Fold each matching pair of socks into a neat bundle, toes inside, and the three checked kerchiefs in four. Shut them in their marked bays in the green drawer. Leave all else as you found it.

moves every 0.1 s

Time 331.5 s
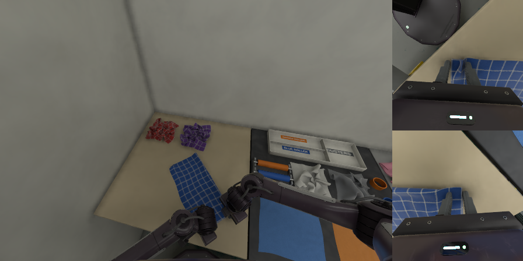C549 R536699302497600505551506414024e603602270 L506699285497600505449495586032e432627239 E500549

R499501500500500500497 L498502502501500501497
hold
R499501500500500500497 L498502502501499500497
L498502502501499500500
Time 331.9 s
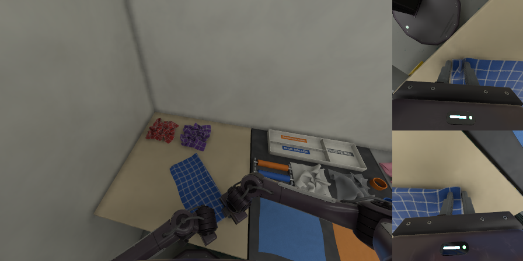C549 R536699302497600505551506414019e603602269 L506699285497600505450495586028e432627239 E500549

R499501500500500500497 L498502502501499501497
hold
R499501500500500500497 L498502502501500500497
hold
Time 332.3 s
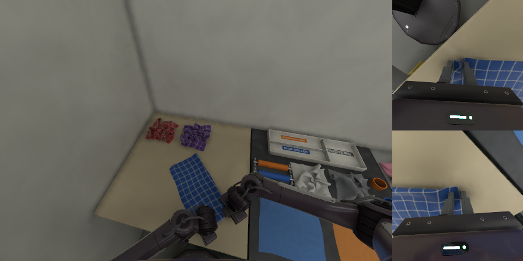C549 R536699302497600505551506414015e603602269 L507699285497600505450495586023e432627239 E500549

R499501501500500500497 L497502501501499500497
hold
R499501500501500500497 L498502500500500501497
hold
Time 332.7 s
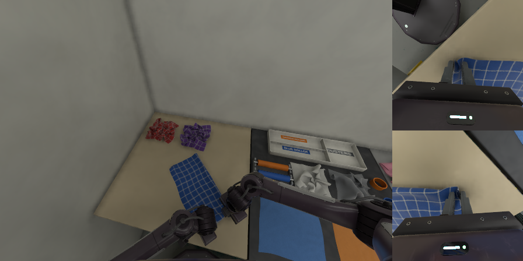C549 R536699302497600505551506414012e603602269 L506699286497600505449494586018e432627239 E500549

R500502499500500500500 L498501500500500500497
hold
L499502499500500500497
hold
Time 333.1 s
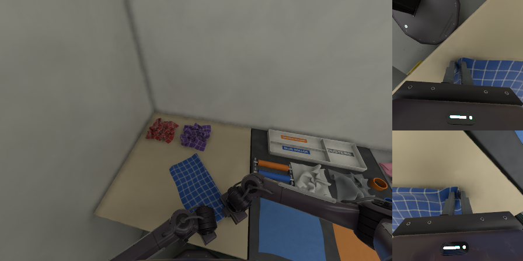C549 R536699302497600505551506414012e603602269 L506699286497600505449494586012e432627239 E500549

L499502498500500500497
hold
L499502498500500500497
hold
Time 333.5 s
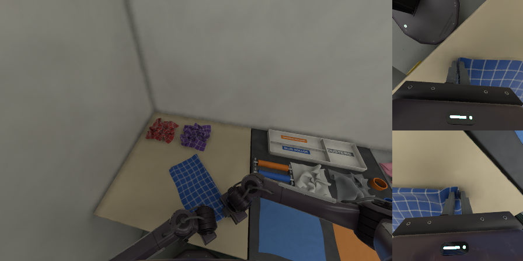C549 R536699302497600505551506414012e603602269 L506699286497600506449493586003e432627239 E500549

hold
hold
hold
R500501499500500500496 L499502498500500500497
hold
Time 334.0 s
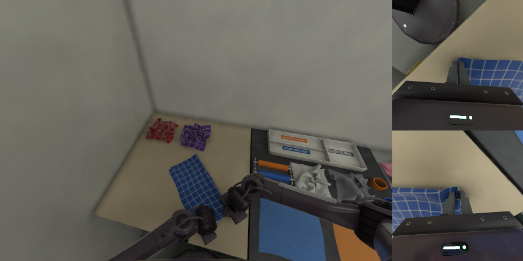C549 R536699302496600505551507414012e603602269 L506699286497600506449493586003e432627240 E500549

hold
L499502497499501500504
R500502500500500499497
hold
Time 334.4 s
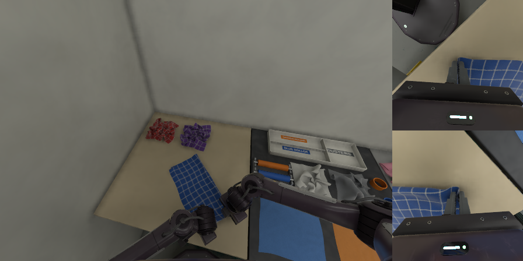C549 R536698302496600505551506414007e603602269 L506699286497600506449494586003e432627240 E500549

hold
hold
R500497503499500499497 L499496500498500499500
R499491505498500498504 L497490503
R498488507499500499504 L495486507499500499500
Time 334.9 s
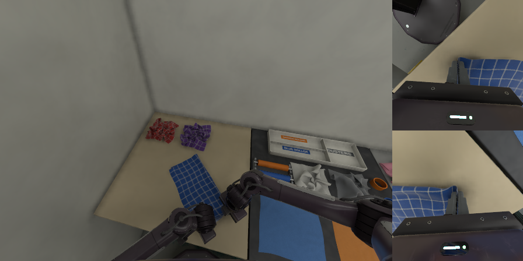C549 R536696303497600504551504414002e602602270 L506697287498600504449496586003e433627237 E500549

R495485510 L494484508
R494484511501500501500 L494484509501500500500
R493484511501500501500 L494485509
R494484511501500501500 L494484511501499500500
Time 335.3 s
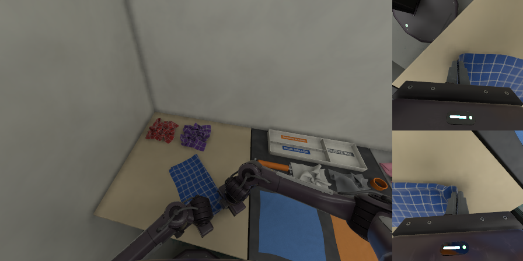C549 R533690308496600504551506414002e601601273 L503690291499600504449495586003e434627234 E500549

R494484511502500501500 L494485511501499500500
R493484513503500502500 L493485512503500500500
R491484514504500502500 L492484513505500500500
R491484515504499502500 L492483515506499500500
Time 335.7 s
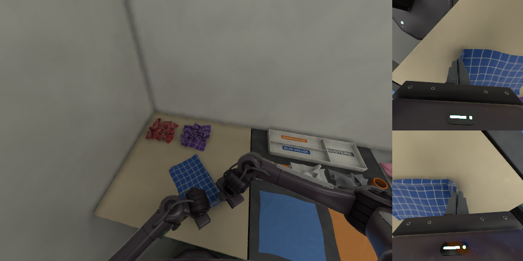C549 R530683313493599508551511415002e600599275 L501683296499600509449492585003e434627233 E500549

R491484515504499502500 L492484515506498499500
R492484515504500502500 L491484514506499499500
R492484515504500502500 L492484514506499500500
R492483515504500502500 L492484515506499500500
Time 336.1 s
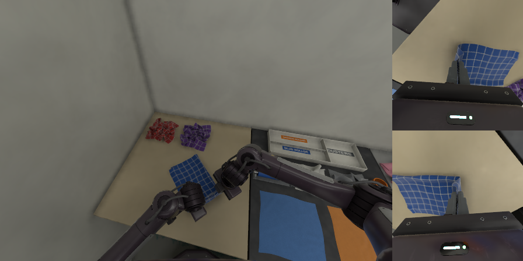C549 R527676320490598514551517416002e600598277 L497676303499598518447485583003e431627235 E500549

R492485514504499502500 L492485514506499500500
R495491509503499501500 L495491508
R498496502
hold
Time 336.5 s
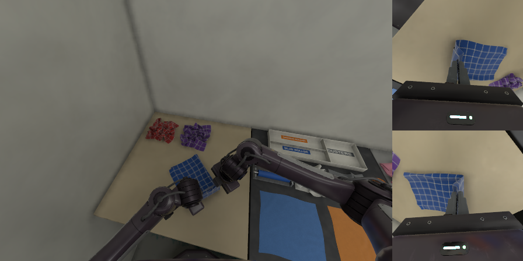C549 R525672324488598518552521417002e600597278 L496672307499597523446481582003e429626237 E500549

L500499498
hold
hold
hold
R500501499
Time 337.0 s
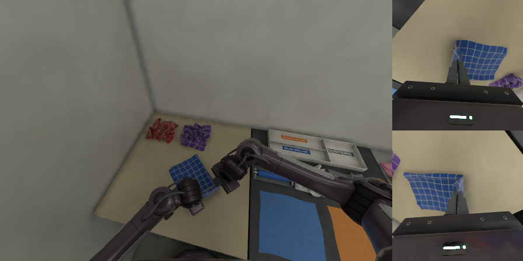C549 R525672324488598518552521417002e600597279 L496672307499597523446480582003e429626237 E500549

hold
hold
hold
R494495510501499500500 L495496507502498500500
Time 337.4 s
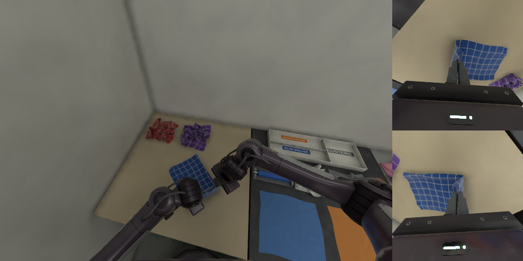C549 R525672325488598518552521417002e599597279 L495672308499597523446480582003e429626237 E500549

R488491521502498501500 L490492516503497500500
R485490525503497501500 L488490519503497500500
R486490525503497501500 L489491518502497500500
R487490524503497501500 L489490518503496500500
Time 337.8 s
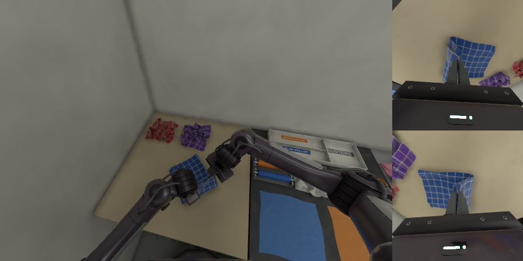C549 R519668336485597521555525420002e594596284 L491668316498596526442477578003e430626239 E500549

R488491524503497502500 L490491518503497500500
R488497522504498502500 L489497518502498502500
R489503521504499502500 L489504519501499504500
R489507521504500502500 L488507520500499506500
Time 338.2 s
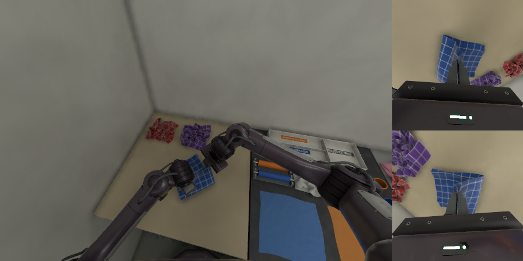C549 R514668346482595524556531423002e590595288 L487668325494596529441473576003e430626243 E500549

R489507521505501503500 L488507520500500506500
R489507520505500503500 L489507519500500506500
R490507518504500502500 L489507518500500505500
R491511517503500502500 L490511517500500504500
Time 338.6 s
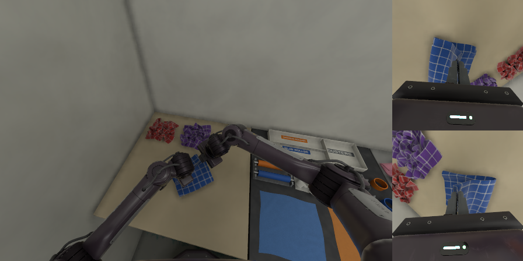C549 R509672355478593530555537425002e585596289 L482671334486595528443469576003e430625251 E500549

R491516516 L490516516499500502500
R491518515502500501500 L491518515498500502500
R491517515 L491519515
R492518514502501501500 L492518515499500502500
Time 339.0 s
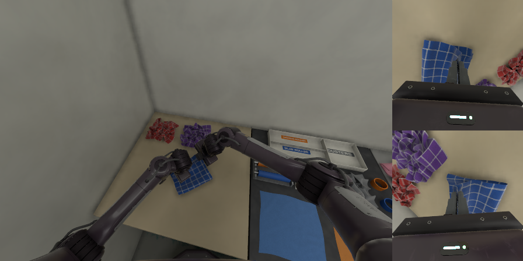C549 R505680362477592531554539426002e578598291 L478680341483595526444469577003e430623258 E500549

R492518514502501501500 L491518514498500501500
R494518512 L493518512
R494517511 L494518510499500499500
R494518509 L494518510498500499500
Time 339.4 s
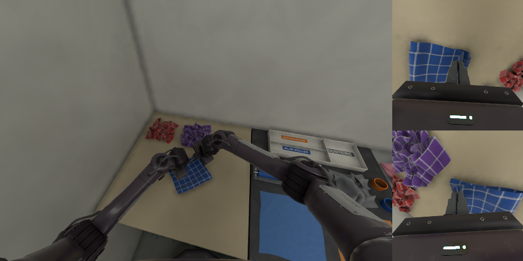C549 R502688368476592532554540426002e570599293 L475688347483596523444471577003e431621263 E500549

R495516508501500500500 L495517509
R497509505 L497509505
L499502500500500499500
hold
